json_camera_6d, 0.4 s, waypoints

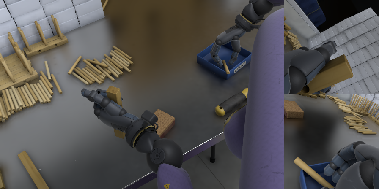R 270 -108 1049, 7 89 45, -99 2 11, 19, tips 17 24 105, 26 59 106, 7 59 106. L -70 -20 715, -9 -86 50, 97 -19 -17, 0, tips 59 -81 67, 26 -25 63, 7 -25 63. Camera 1515, -10 -67 -74
{"right": {"position": [0.270, -0.108, 1.049], "rotation": [-0.091, 0.457, -0.885, -0.993, 0.020, 0.113], "gripper": 0.019, "thumb": [0.017, 0.024, 0.105], "index": [0.026, 0.059, 0.106], "middle": [0.007, 0.059, 0.106]}, "left": {"position": [-0.070, -0.020, 0.715], "rotation": [-0.240, -0.466, -0.852, 0.967, -0.193, -0.168], "gripper": 0.000, "thumb": [0.059, -0.081, 0.067], "index": [0.026, -0.025, 0.063], "middle": [0.007, -0.025, 0.063]}}

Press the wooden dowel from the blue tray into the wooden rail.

{"right": {"position": [0.271, -0.099, 1.054], "rotation": [-0.096, 0.451, -0.887, -0.993, 0.015, 0.115], "gripper": 0.020, "thumb": [0.017, 0.022, 0.106], "index": [0.026, 0.058, 0.107], "middle": [0.007, 0.058, 0.106]}, "left": {"position": [-0.071, -0.020, 0.715], "rotation": [-0.239, -0.469, -0.850, 0.967, -0.191, -0.166], "gripper": 0.000, "thumb": [0.058, -0.082, 0.068], "index": [0.026, -0.026, 0.054], "middle": [0.007, -0.026, 0.053]}}
